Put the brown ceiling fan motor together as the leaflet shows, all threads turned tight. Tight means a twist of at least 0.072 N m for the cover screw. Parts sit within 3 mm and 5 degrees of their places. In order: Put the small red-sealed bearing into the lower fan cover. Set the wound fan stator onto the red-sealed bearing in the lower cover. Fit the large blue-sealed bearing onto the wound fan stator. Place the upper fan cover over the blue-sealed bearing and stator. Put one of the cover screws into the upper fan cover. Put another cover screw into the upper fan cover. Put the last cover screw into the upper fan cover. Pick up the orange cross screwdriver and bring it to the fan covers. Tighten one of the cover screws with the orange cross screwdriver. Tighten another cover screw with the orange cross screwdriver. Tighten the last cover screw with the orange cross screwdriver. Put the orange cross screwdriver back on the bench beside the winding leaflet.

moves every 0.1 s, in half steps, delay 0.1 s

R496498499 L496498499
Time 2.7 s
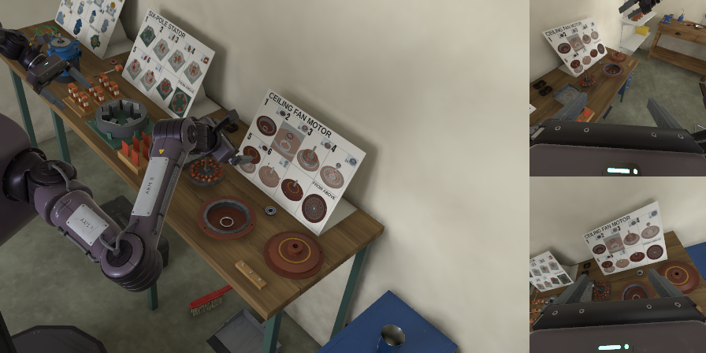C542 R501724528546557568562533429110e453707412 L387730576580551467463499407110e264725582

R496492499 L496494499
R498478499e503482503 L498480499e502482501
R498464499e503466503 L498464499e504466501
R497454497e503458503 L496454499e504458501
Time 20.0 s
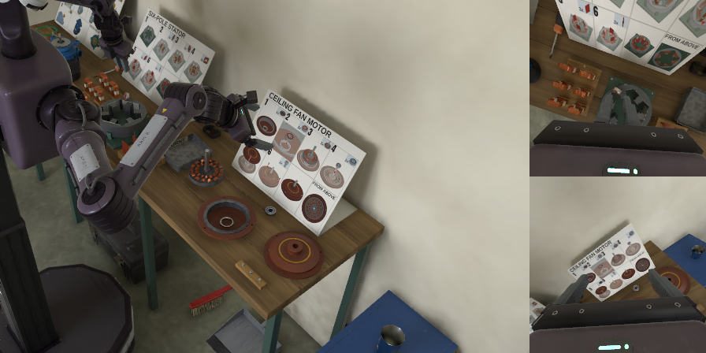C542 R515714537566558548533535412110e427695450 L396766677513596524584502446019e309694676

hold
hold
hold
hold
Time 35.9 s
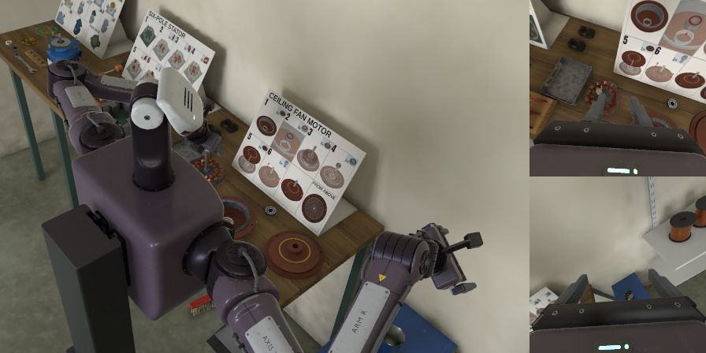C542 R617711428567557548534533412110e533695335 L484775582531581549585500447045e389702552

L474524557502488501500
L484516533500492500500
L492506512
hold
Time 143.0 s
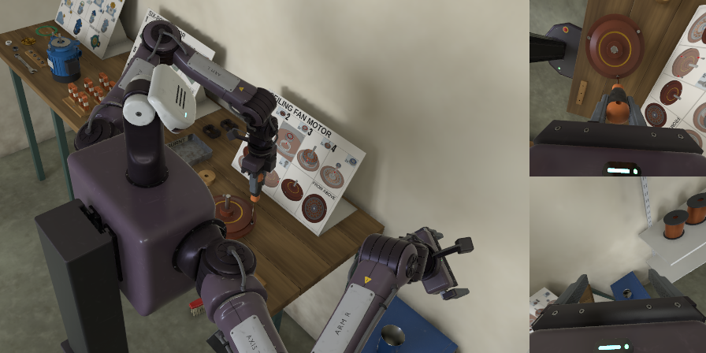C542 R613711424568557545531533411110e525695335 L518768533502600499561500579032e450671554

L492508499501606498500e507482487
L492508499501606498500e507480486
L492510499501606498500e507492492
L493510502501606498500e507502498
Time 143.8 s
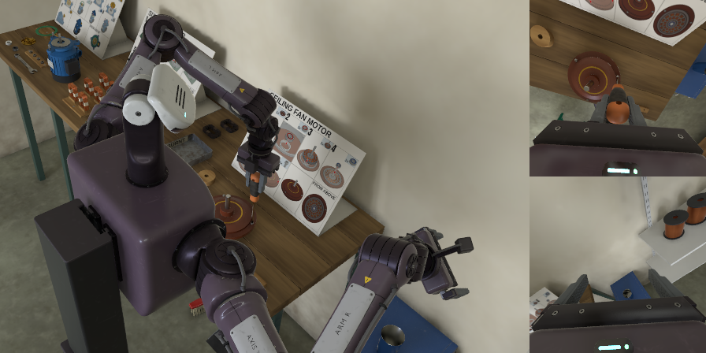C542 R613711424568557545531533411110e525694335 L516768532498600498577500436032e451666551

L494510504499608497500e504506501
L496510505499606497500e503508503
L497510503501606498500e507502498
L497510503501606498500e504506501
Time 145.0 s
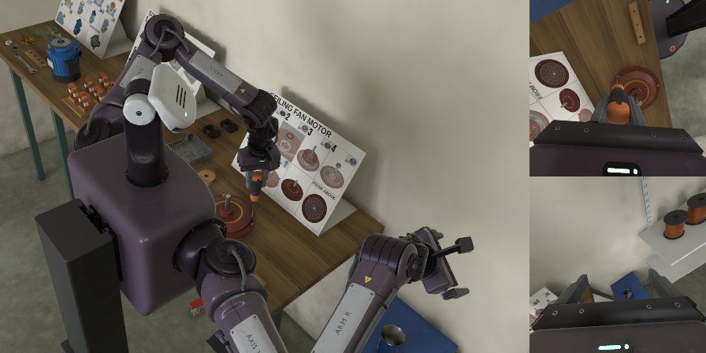C542 R613711424568557545531533411110e525694335 L516768534499600502404499472032e452665550

L494492498500418500500
L494498498500400500500
L495500496500396500500
L495500496500396500500e500514506
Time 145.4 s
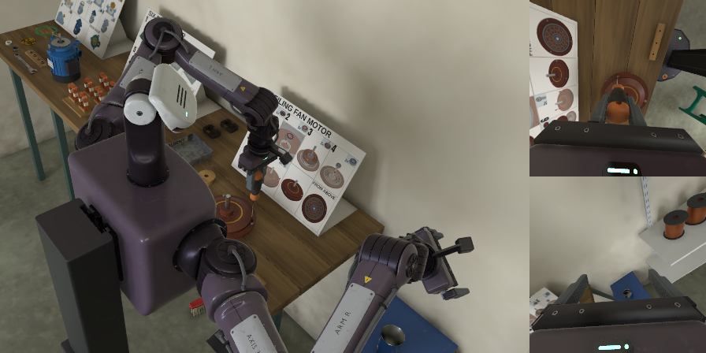C542 R613711424568557545531533411110e525694335 L516767534498600501438499422032e451668552

L497498497501396498500
L497498497501396498500e500512506
L497498497500398500500
L497498497500398500500
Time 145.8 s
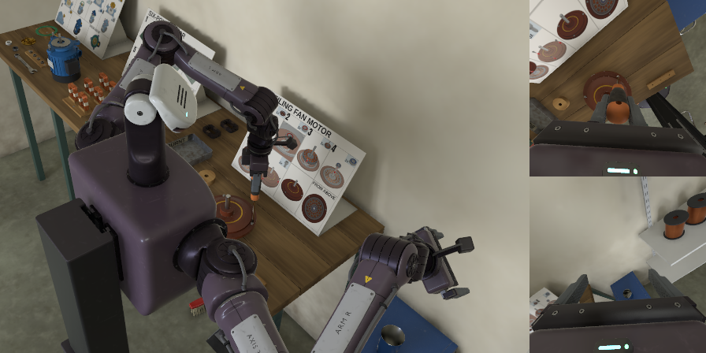C542 R613711424568557545531533411110e525695335 L516767533498600499513500401032e450672554

L497500497500396500500e501510503
L499500497500396500500e503500499
L501498498500396500500
L501498498500396500500e501510504
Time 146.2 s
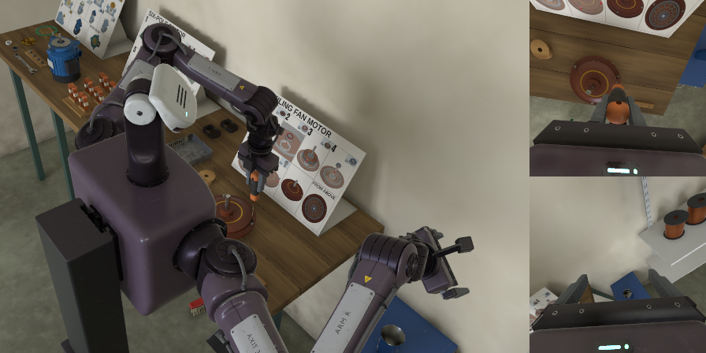C542 R613711424568557545531533411110e525695335 L516767532499600498580500440032e449674555

L501500498500396500500e503496497
L500498500500396500500
L500498500500396500500e501508503
L499500502500396500500e503496497
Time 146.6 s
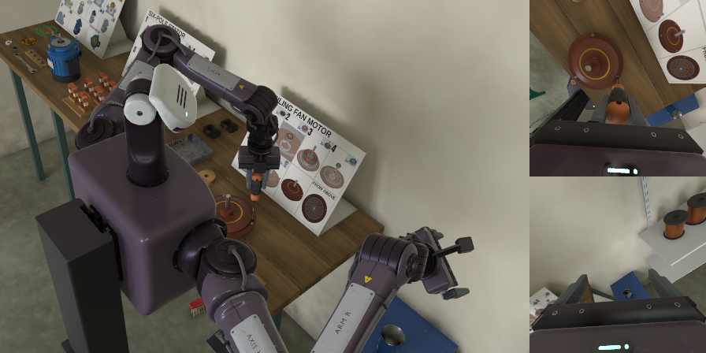C542 R613711424568557545531533411110e525695335 L517767532501600498599500516032e449675556

L499498502500396500500
L499498502500396500500e504506501
L499500502500396500500e506494496
L499498504500396500500
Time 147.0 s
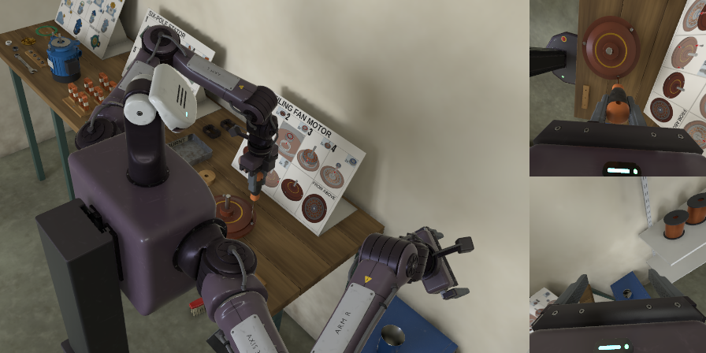C542 R613711424568557545531533411110e525695335 L517767533502600499557500582032e449676556

L497498503500396500500e505500498
L497500503500396500500e506494496
L497498503500404500500
L497502503500440500500
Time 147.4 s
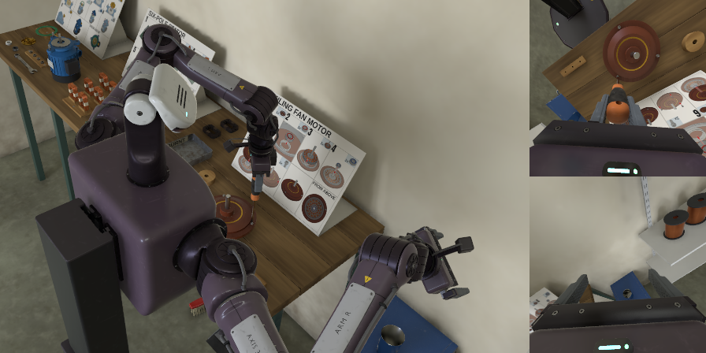C542 R613711424568557545531533411110e525695335 L518767533502600501481500598032e449675556

L497504501500478500500
L496508499
L496512499
hold
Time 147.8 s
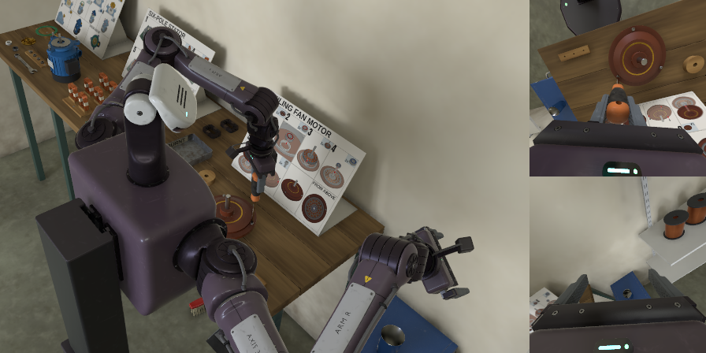C542 R613711424568557545531533411110e525694335 L518768534502600501464500593032e450677557

L496510501
hold
hold
L496510501500544500500e501492496
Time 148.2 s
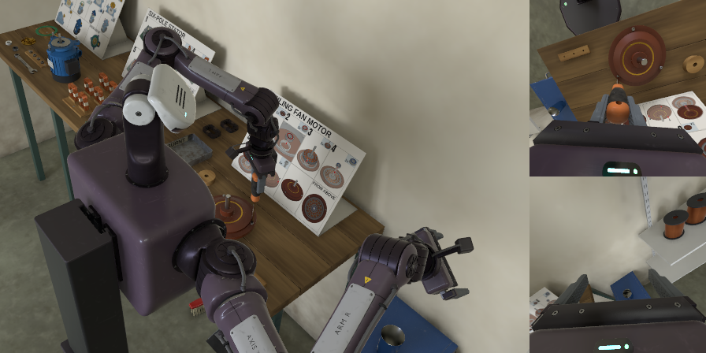C542 R613711424568557545531533411110e525694335 L518768534501600501464499593032e450677556

L494510498500588500500e503484492
L495510496500600500500e503484492
L494510498500602500500e505486493
L494510498500604500500e505486493
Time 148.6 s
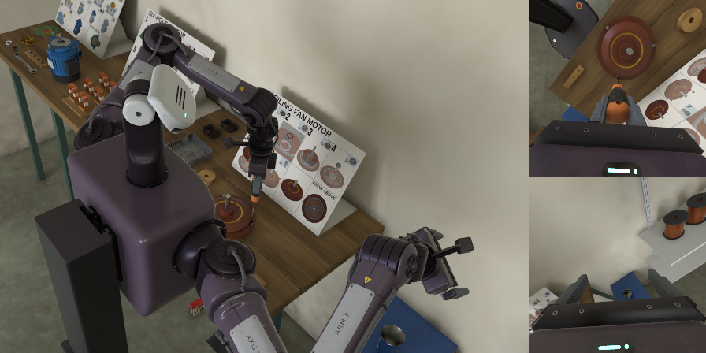C542 R613711424568557545531533411110e525695335 L518768533502600500524500597032e450673555

L494510498500602500500e505484491
L492510497500602500500e506484489
L492510499501602498500e506484489
L492510499501604498500e507484487
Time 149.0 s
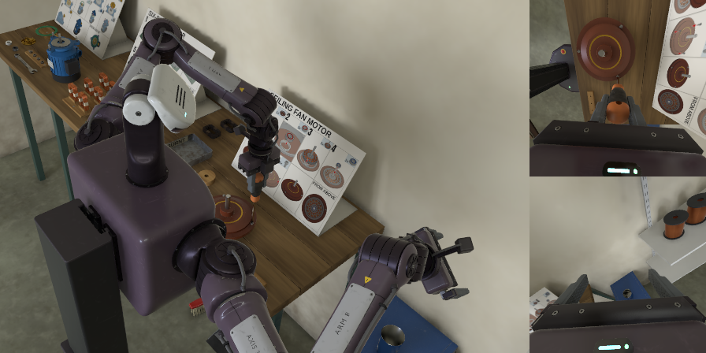C542 R613711424568557545531533411110e525694335 L517768532501600498585500553032e450669553

L494510500501604498500e508488490
L494510500500602500500e507502498
L493510502500602500500
L493510502501604498500e502504501
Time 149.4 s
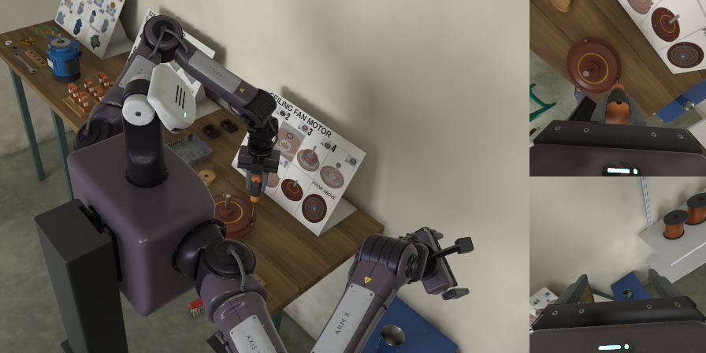C542 R613711424568557545531533411110e525694335 L517768532499600498598501479032e451666551

L493510502501604498500e504502499
L494510504499604497500e504504501
L494510504499598497500e504506501
L497510503501564498500e504506501
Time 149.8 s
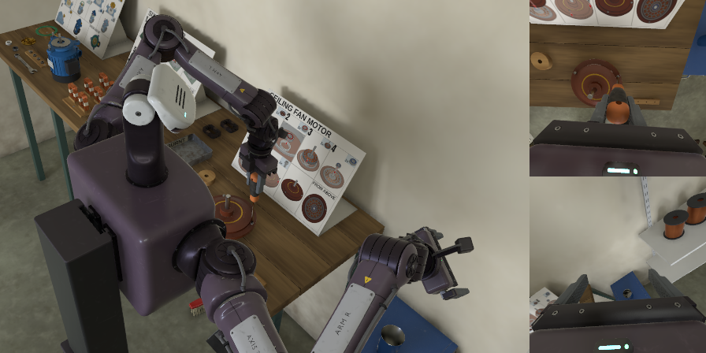C542 R613711424568557545531533411110e525694335 L516768533498600498556500417032e451666551

hold
hold
hold
L496510499500490500500
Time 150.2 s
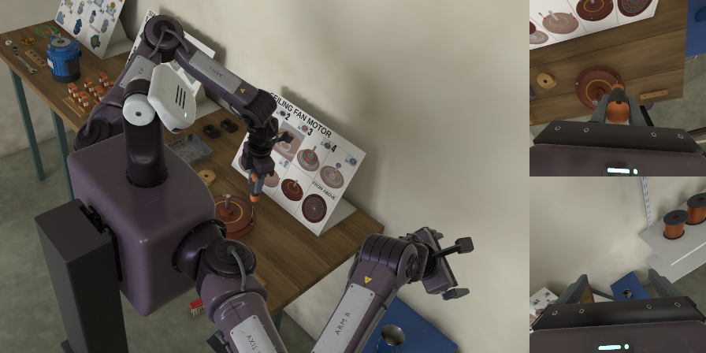C542 R613711424568557545531533411110e525695335 L516768533498600499541500409032e451666551

L496508499500476500500
L496500499499482497500
L496490501499492497500
L490476499498494499500
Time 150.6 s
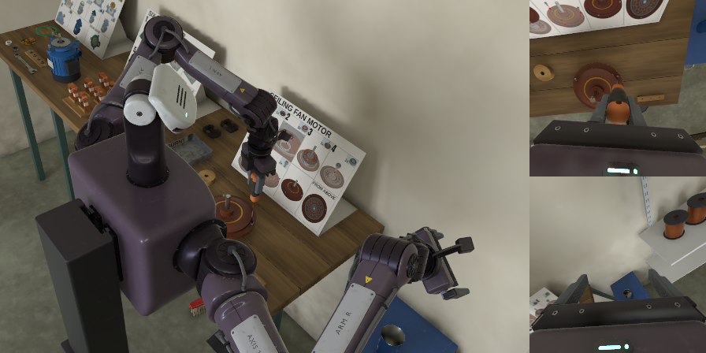C542 R613711424568557545531533411110e525695335 L516768533498600499552500414032e451667551

L480468495500488500500
L468472495500476500500
L460478494500468500500
L455482495500466500500
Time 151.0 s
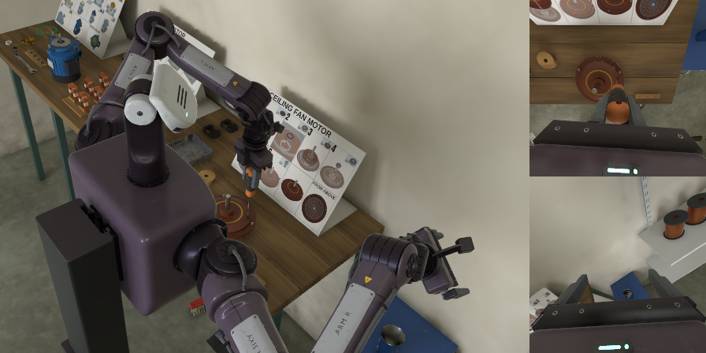C542 R613711424568557545531533411110e525695335 L511762532499600498563499422032e446665552

L455486495499464502500e463498508
L453490494499462502500e466500507
L453494494499464502500e463504510
L451498494500464500500e460508511
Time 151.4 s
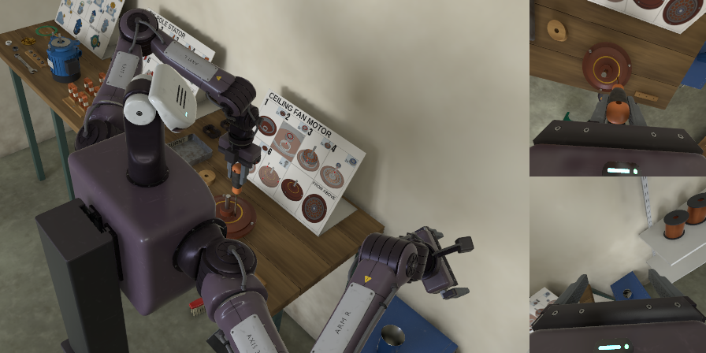C542 R613711424568557545531533411110e525695335 L502759531499600498582500443032e437665555

L450500493500464500500e458512511
L451502494498464499500e461514508
L453506494497464501500
L453508494499464502500
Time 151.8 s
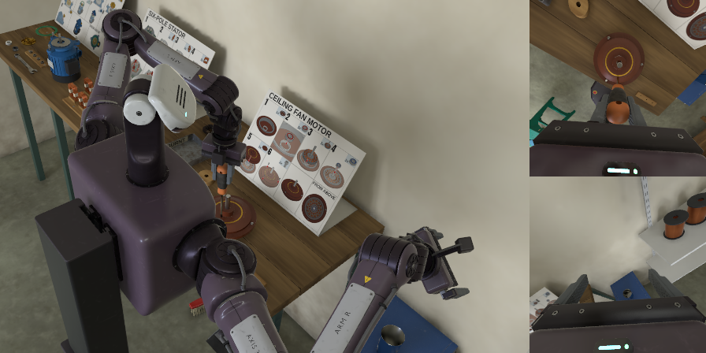C542 R613711424568557545531533411110e525695335 L491760529500600497595499468032e427667557

L455508495499468502500
L465506496500474500500
L473506497500474500500
L485502499500448500500
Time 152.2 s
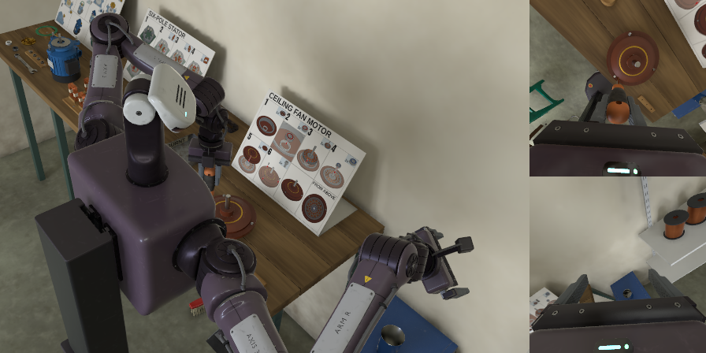C542 R613711424568557545531533411110e525694335 L483762528500600496600500491032e418671559

L496500501500418500500e493506502
L498500499500404500500
L498498499500400500500
L498498499500400500500e497504503
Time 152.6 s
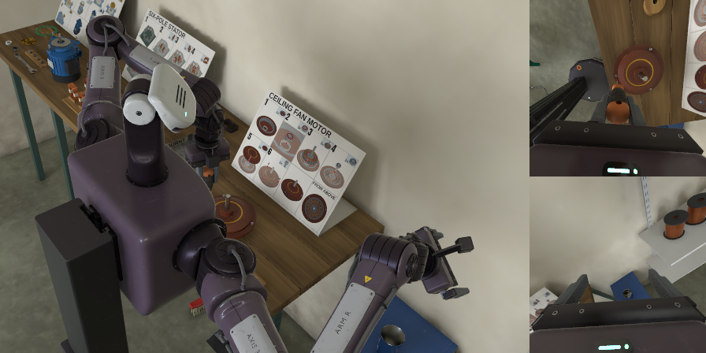C542 R613711424568557545531533411110e525695335 L482762528502600497586500552032e416673559

L497500501500402500500
L497500501500402500500
L497498501500400500500e504500501
L497498501500400500500
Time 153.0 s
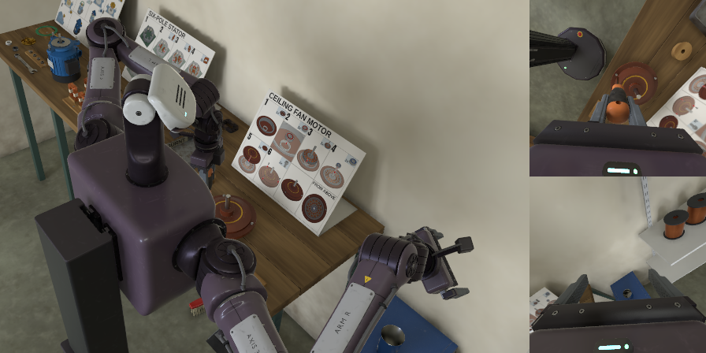C542 R613711424568557545531533411110e525695335 L482762529503600499526500597032e416675560

L497498501501408498500
L496500499501444498500
L496500499498480499500
hold
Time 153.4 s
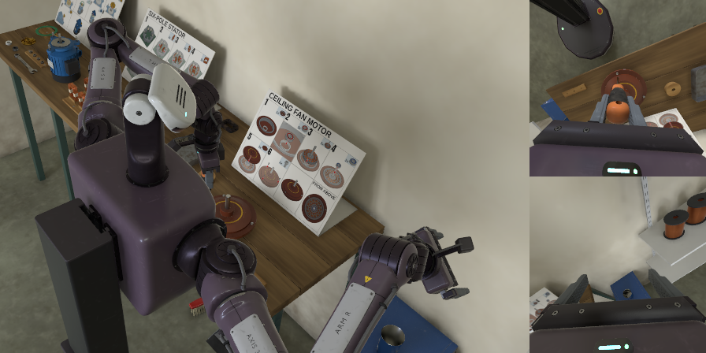C542 R613711424568557545531533411110e525694335 L483762529504600502473500596032e416675560

L497498501500500500500
L496500501
L491508495
L488518492e502502501
L491518497
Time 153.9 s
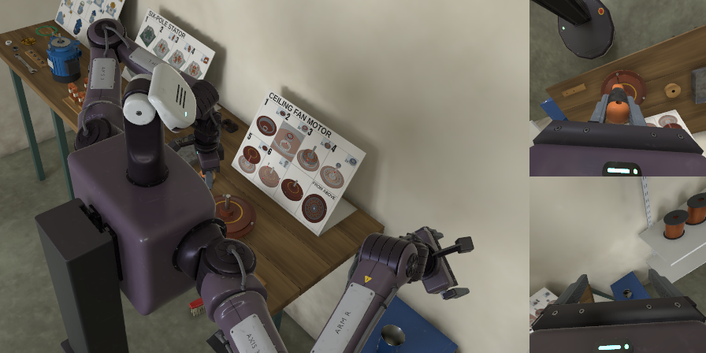C542 R613711424568557545531533411110e525694335 L482763528504600501472500596032e416676560

L496514499
L498514499
L497512501
L496506501
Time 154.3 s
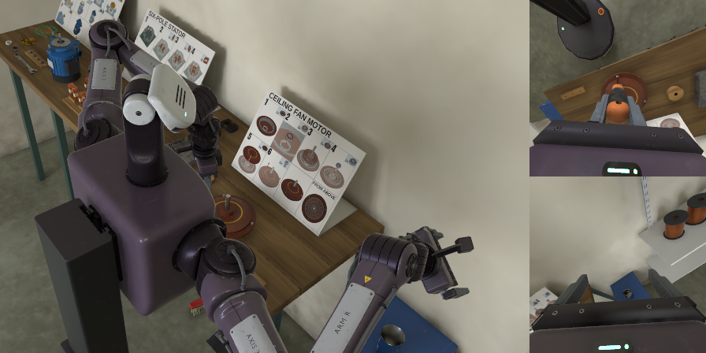C542 R613711424568557545531533411110e525695335 L481767528504600501472500596032e417677561

hold
hold
hold
L497504501500544500500
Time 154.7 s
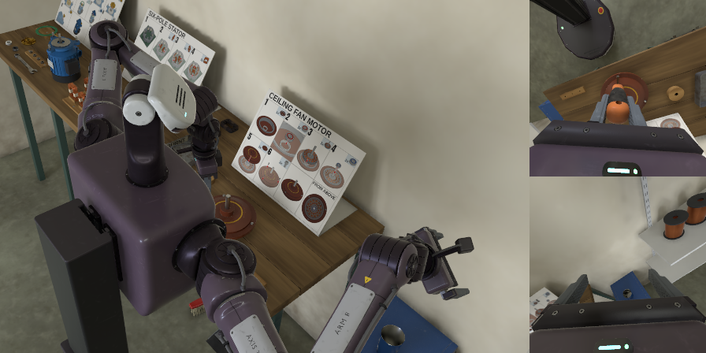C542 R613711424568557545531533411110e525695335 L481767528504600501472500596032e417677561

L496504499500588500500e501498498
L496504499500604500500
L496504499500606500500
L496504499500606500500e503494497
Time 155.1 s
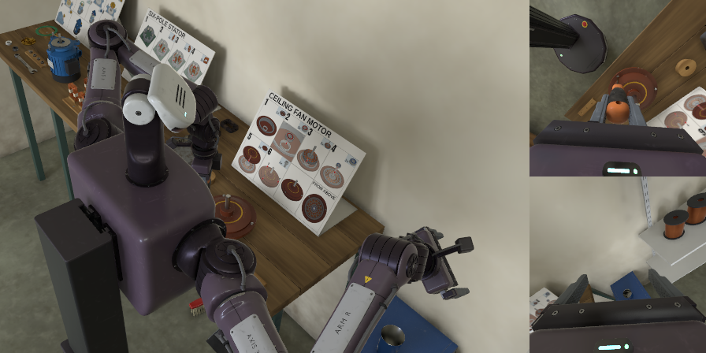C542 R613711424568557545531533411110e525694335 L481767528504600499524500597032e416677561

L496504499500606500500
L496504499500604500500
L496504501500604500500e511490498
L496504501500606500500
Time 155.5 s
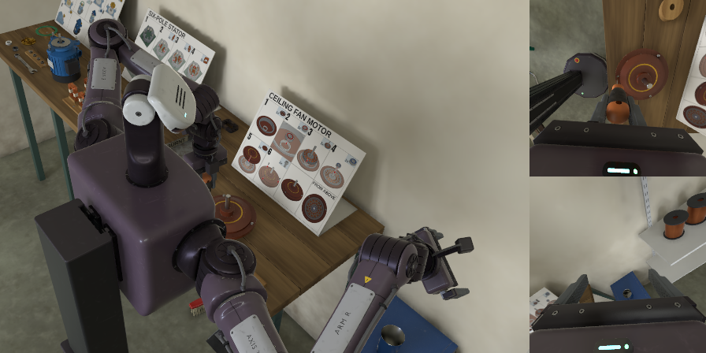C542 R613711424568557545531533411110e525695335 L481767527502600497587500550032e416676560

L496504501500606500500
L496504501501606498500e512488496
L494504500501606498500
L496504501501606498500
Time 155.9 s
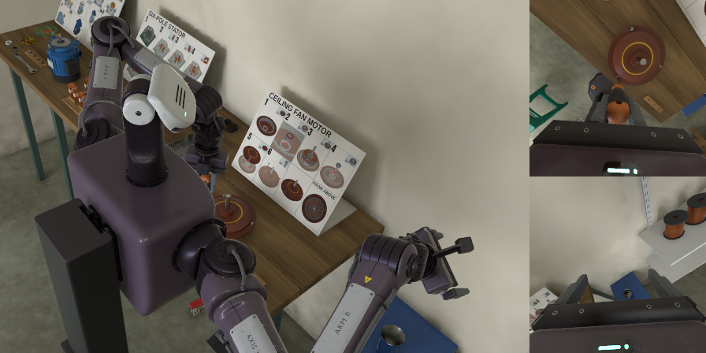C542 R613711424568557545531533411110e525694335 L481767527499600496596500472032e419673560

L496504501500606500500e517486495
L497504501500604500500
L496504501500604500500e515486495
L496504501500606500500
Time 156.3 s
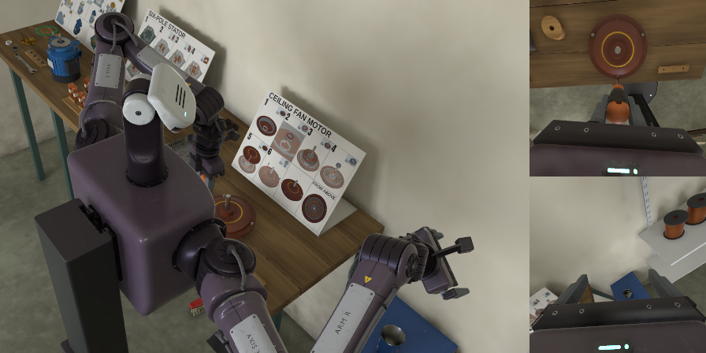C542 R613711424568557545531533411110e525694335 L481767528496600498547500412032e421670559

L496504501500606500500e511486493
L496506501498606499500e507500498
L496506501498606499500
L496506501498606499500
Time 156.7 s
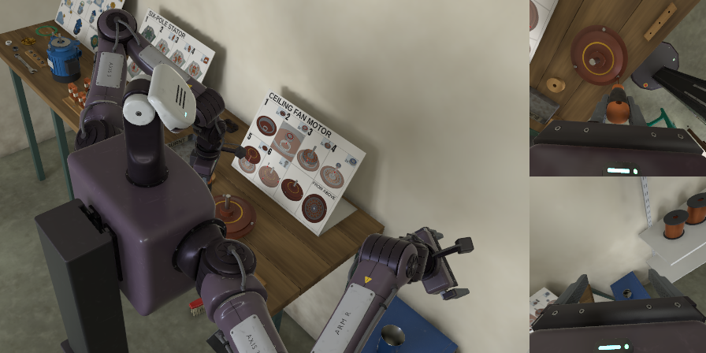C542 R613711424568557545531533411110e525694335 L481767528496600501469500405032e423668557

L497506501500606500500
L498506499500606500500
L496504499500598500500
L496496501498560499500
